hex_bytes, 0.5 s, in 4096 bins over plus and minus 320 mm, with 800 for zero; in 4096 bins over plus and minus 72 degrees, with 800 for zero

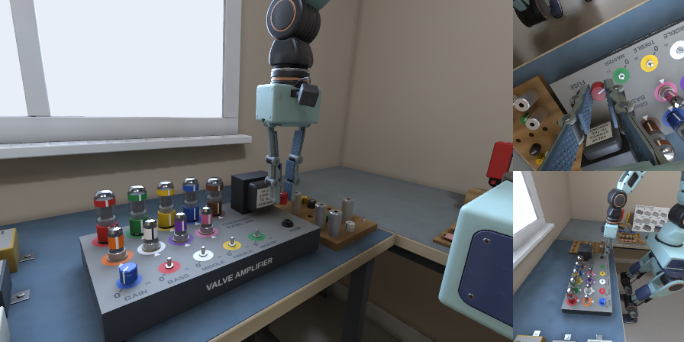R 55 149 462, 0 100 0, -88 0 -48, 20. Base. Camera 297, 1 24 97, 100 -5 0

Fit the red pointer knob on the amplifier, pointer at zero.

834B8A85C7FA803584EF6800800800
